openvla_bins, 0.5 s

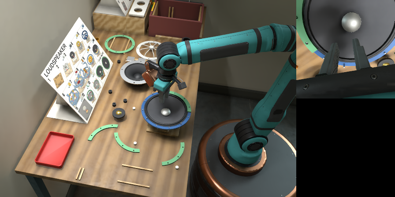R 67 -4 1229, -3 68 73, -55 60 -58, 26. Base. Camera 1848, 3 -68 -73

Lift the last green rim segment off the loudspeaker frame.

184 121 144 126 170 173 61 128 128 128
